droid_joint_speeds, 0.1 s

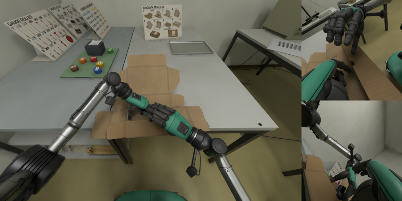R joints -7 16 -9 124 102 -41 -103, 428 -18 798, 61 64 -47, 5 56 83, 90, tips 13 1 126, 21 106 124, 4 106 126, -13 107 122, -28 103 103. L joints 48 20 -33 91 71 -95 -45, 473 45 735, -20 1 -98, 0 100 1, 62, tips 11 6 124, 16 -99 124, 6 -43 75, -10 -40 66, -21 -39 60. Torso joints 151. Base. Head 0 34. Camera 189 0 1187, 66 0 -75, 0 -100 0

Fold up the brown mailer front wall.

[0.00, 0.00, 0.00, 0.00, 0.00, 0.00, 0.00, 0.00, 0.000, 0.000, 0.000, 0.000, 0.000, 0.000, 0.000, 0.000, 0.000, 0.000, 0.000, 0.000, 0.000, 0.000, 0.000, 0.00, 0.00, 0.00, 0.00, 0.00, 0.00, 0.00, 0.50, 0.000, 0.000, 0.000, 0.000, 0.000, 0.000, 0.000, 0.000, 0.000, 0.000, 0.000, 0.000, 0.000, 0.000, 0.000, 0.000, 0.000, 0.000, 0.00, 0.00, 0.00]
